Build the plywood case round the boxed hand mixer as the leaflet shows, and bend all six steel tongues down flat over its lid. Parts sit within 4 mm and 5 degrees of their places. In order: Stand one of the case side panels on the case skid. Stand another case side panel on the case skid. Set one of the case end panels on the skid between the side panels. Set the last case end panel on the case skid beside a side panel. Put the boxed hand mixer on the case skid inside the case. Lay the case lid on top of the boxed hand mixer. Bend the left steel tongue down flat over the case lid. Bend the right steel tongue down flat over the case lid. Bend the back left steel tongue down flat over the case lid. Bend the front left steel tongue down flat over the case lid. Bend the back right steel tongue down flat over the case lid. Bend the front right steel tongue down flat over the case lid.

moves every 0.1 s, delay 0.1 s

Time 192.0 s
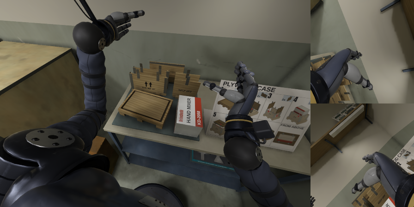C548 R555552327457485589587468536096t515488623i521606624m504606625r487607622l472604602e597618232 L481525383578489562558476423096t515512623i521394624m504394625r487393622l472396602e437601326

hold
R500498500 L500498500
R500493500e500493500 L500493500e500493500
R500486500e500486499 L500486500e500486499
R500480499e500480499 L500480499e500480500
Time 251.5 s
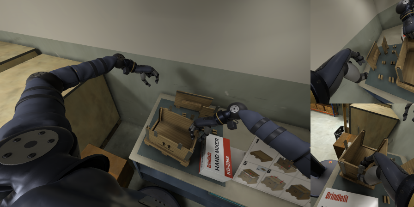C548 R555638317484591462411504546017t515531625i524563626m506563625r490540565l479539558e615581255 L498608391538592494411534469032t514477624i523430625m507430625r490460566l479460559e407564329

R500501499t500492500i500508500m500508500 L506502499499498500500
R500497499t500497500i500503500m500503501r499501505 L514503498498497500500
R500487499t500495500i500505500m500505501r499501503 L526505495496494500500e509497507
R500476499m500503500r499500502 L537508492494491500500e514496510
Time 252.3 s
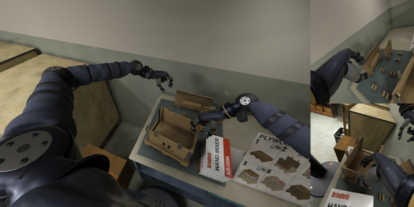C548 R557619316483592464413503550041t515519625i524575626m506575626r490540567l479539560e621572252 L525615385539591489421528445032t514477624i523430625m507430625r490460566l479460559e420561337

R524469488506508499500t500478500i500522500m500522500r500500499 L550510488493487500500
R529478485506509499500t500475498i500524499m500525499 L547509489493488500500e538496513
R536487482506510498500t500482498m500518499 L547510489493488500500e539510510
R543494480507510498500i500508498 L550511489493487500500e541520507
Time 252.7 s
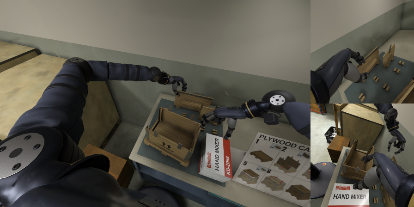C548 R569609310481595476421500561096t515492624i524604625m506603625r490540567l479539560e630566237 L546620380541590487432521430032t514477624i523430625m507430625r490460566l479460559e437560343

R546501479507510499500 L552511489492486500500e545523504
R546506478507511499500 L552512489492486500500e548523501
R540510481507510498500 L552512489493486500500e550520498
R532514484506508498500 L552512488493486500500
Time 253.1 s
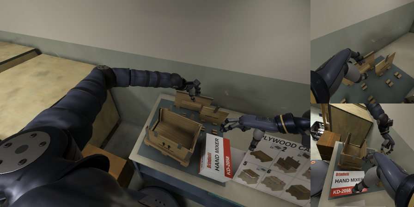C548 R588611302480597490432494573096t515488623i524601626m506606625r490540567l479539560e635565215 L569624375544589485447512416032t514477624i523430625m507430625r490460566l479460559e457568344

R522514489504506499500 L550512489493486500500
R513512494502504499500 L547515490493487500500
R506508497501502499500 L539518492494489500500e547511485
R502503499 L529521494495492500500
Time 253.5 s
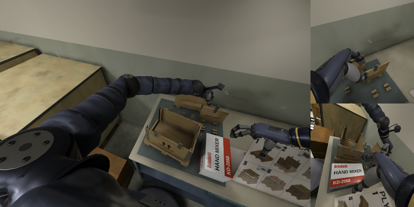C548 R595616299481598495436492577096t515488623i524601626m506606625r490540567l479539560e635566207 L589630370547587484463502407032t514477624i523430625m507430625r490460566l479460559e479575339

L516519497498495500500
R499500500500500500500 L506515498499498500500
L501509500
hold
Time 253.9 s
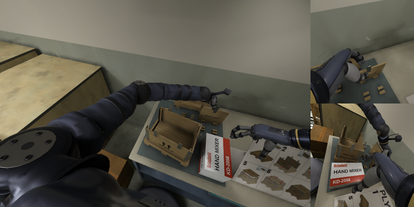C548 R595616299481598495436491577096t515488623i524601626m506606625r490540567l479539560e635566207 L594637369547587483467500406032t514477624i523430625m507430625r490460566l479460559e486578335

hold
L500500499
hold
hold
hold
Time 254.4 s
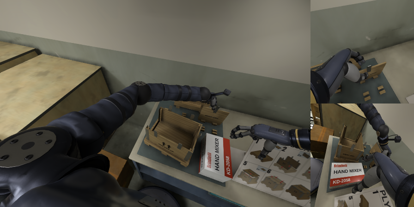C548 R595616299481598495436492577096t515488623i524601626m506606625r490540567l479539560e635566207 L594637369547587483467500406032t514477624i523430625m507430625r490460566l479460559e486578335

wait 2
L501503500t501498500m500501500
L503506499t501495500i500503500m500505500
L506511498500499500500i500504500
L508514498t500495500i500504500m500505500
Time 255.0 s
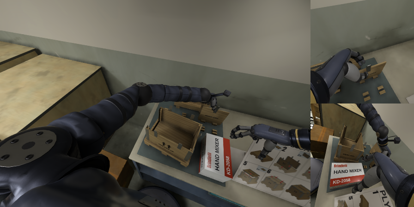C548 R595616299481598495436492577096t515488623i524601626m506606625r490540567l479539560e635566207 L595640369547587484467500405025t515473624i523432625m507434625r490460566l479460559e488580334

L509516497i500504500
L508516497t500496499i500501500m500502499
L506513497t500499500i500502500m500501500
L504507499t500496499m499503499
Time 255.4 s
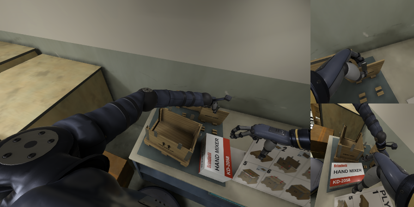C548 R595616299481598495436491577096t515488623i524601626m506606625r490540567l479539560e635566207 L598646368547587484468500405018t515469624i523435625m507437625r490460565l479460559e493583330

L502505499t501491498i500505499m499505499r500500498l500500498
Lt500501500i500501500m500499500r500500502l500501501
R501500501
Li500502501m500502501
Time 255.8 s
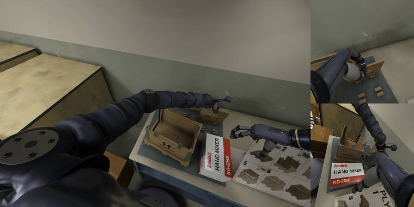C548 R595616299481598495436492577096t515488623i524601626m506606625r490540567l479539560e636566207 L599646368547587484468500405016t515469624i523438625m506438625r491460564l479461559e494583329

Li500504500
L501504499t500501500i500505500m500505500
L500504499i500506500m500505500
Lm500505500
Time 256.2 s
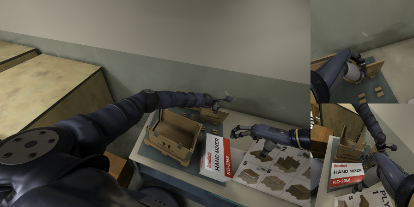C548 R596616299481598495436491577096t515488623i524601626m506606625r490540567l479539560e636566207 L599646368547587484468500405012t515470624i523443626m506443625r491460564l479461560e494583329

Li500506500m500505500
Li500503500m500501500
Lt500494499i500503499m500502499r499500501l500499499
Lt501488497i499505497m500505497r499499499l500500498
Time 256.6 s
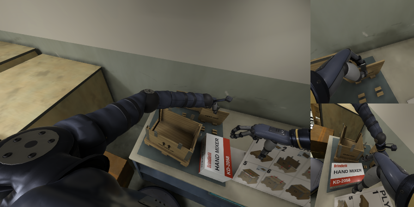C548 R595616299481598495436491577096t515488623i524601626m506606625r490540567l479539560e636566207 L599646368547587484468500405007t515469624i524447626m506447625r490460564l479461559e494583329

Lt501483495i498507496m500507496r500500497l501500497
Li498507497r500500497l501499497
Lt501484495m499506497r500500497l501499497
Lr500500497
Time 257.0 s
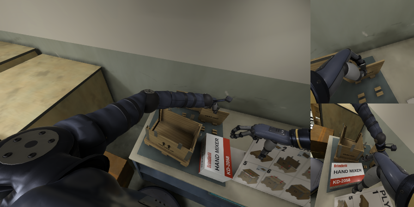C548 R595616299481598495436491577096t515488623i524601626m506606625r490540567l479539560e636566207 L599647368547587484468500405003t515466623i523448625m506448624r490459560l479460555e494583329

Lr500499497l500500498
Ll500500498
hold
Lr500499498l500499498
L500502500t501487496m500506497
L500499500t501488497i499506498m500505498
L500493500t501489497i499505498r499499499l500499499
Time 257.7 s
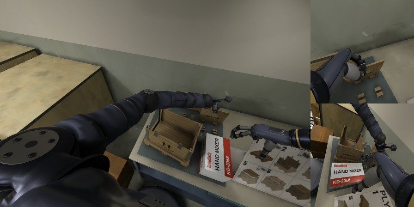C548 R595616299481598495436491577096t515488623i524601626m506606625r490540567l479539560e635566207 L599646367547587484468500405003t515466624i523448625m507448624r490458556l478459552e494583329

L499483500500501500500t501490497m499504498
L498473500500502500500t501494498i499503499m499503498l500499499e492483512
L495464499500503500500
L492457499500505500500t501492498i499504499m500504498
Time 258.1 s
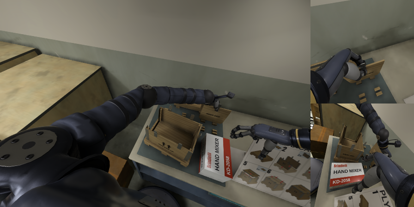C548 R595616299481598495436491577096t515488623i524601626m506606625r490540567l479539560e635566207 L598636367547587483466500406004t515466624i523448625m506447625r490457556l478458551e490577334

L490450498500508500500t501491497i499505498
L489447498501510500500
L488446497501510500500m499505498e479471514
L486447497500511500500t501490497i499506498m499506498e480471512
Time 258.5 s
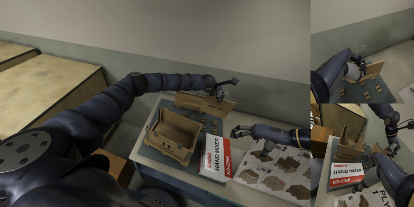C548 R595616299481598495436491577096t515488623i524601626m506606625r490540567l479539560e635566207 L594614366544587478454501411004t515466623i524448625m506447625r490457556l478458551e481567340

L484452496500512501500e481474510
L480460495500513501500
L475472494500515500500
L470481494500517500500
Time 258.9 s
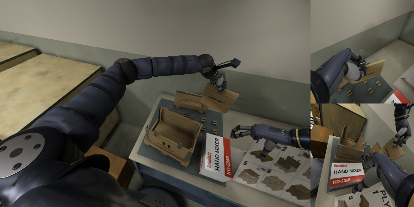C548 R595616299481598495436491577096t515488623i524601626m506606625r490540567l479539560e635565207 L585597364539587471438502422003t515466624i524449625m506448625r490457556l478458551e471558344

L466488493501519500500
L465492492501519500500
L465494492500519501500
L465493492500520501500
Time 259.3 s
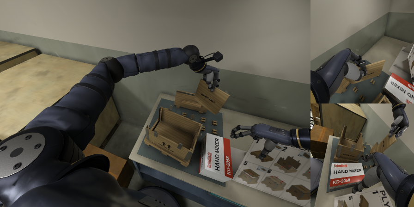C548 R595616299481598495436491577096t515488623i524601626m506606625r490540567l479539560e635565207 L570593360529588463419502441003t515466624i524449625m506448625r490457556l478458551e458559345

L465493492500520501500
L465494491501520500500
L465494491501519500500e481501499
L464494491500519501500e481500498
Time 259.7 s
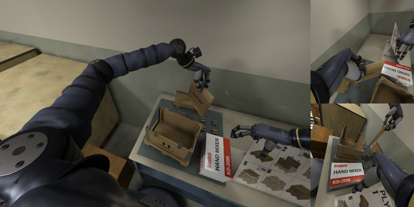C548 R595616299481598495436491577096t515488623i524601626m506606625r490540567l479539560e635566207 L555590356517589458406503467003t515466624i524449625m506448625r490457556l478458551e448561345

L464493491500520501500e484500498
L465495492500520501500
L465496492501519501500
L464499491501519501500
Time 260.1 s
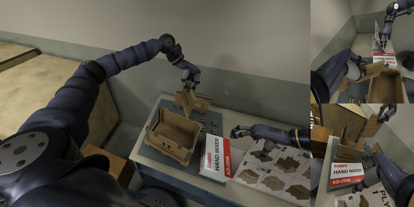C548 R595616299481598495436491577096t515488623i524601626m506606625r490540567l479539560e635566207 L539588352504590456400502495003t515466624i524449625m506448625r490457556l478458551e441562344

L463502490500520501500
L462503490500519501500
L462504490500519501500
L463506490500519501500
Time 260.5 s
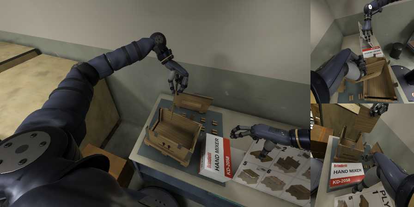C548 R595616299481598495436491577096t515488623i524601626m506606625r490540567l479539560e635566207 L522589348491590458403501524003t515466624i524449625m506448625r490457556l478458551e435563342

L465510491501517501500e486502496
L469512492501515501500e485502495
L474514493500511501500e486502495
L479515494500508501500
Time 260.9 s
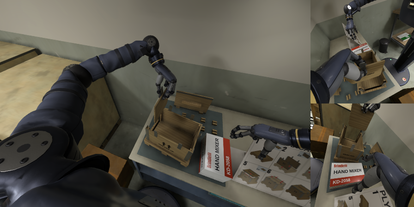C548 R595616299481598495436491577096t515488623i524601626m506606625r490540567l479539560e635566207 L508593344482591462410500544003t515466624i524449625m506448625r490457556l478458551e428564340

L486512496500505501500
L492507498500503500500
L497503499
hold
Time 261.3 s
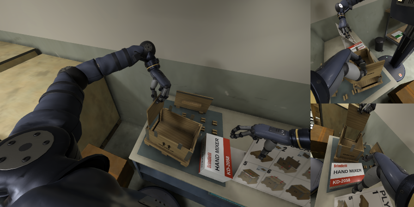C548 R595616299481598495436492577096t515488623i524601626m506606625r490540567l479539560e635566207 L504597343480591463413500549003t515466624i524449625m506448625r490457556l478458551e426565339

hold
hold
hold
hold
